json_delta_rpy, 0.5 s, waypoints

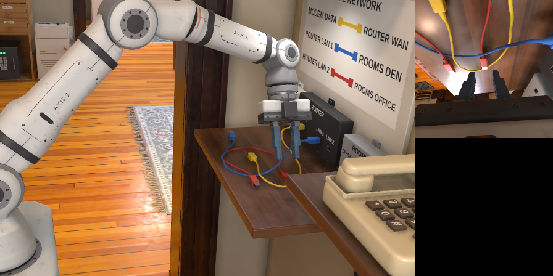R 677 -2 919, -5 -46 -88, 99 -13 1, 30. Camera 154 -910 1370, 32 87 -38, 94 -32 5

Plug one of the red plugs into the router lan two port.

{"arm": {"position": {"x": -0.1, "y": -0.1, "z": -43.2}, "rotation": {"roll": -0.3, "pitch": 0.1, "yaw": 1.3}}}
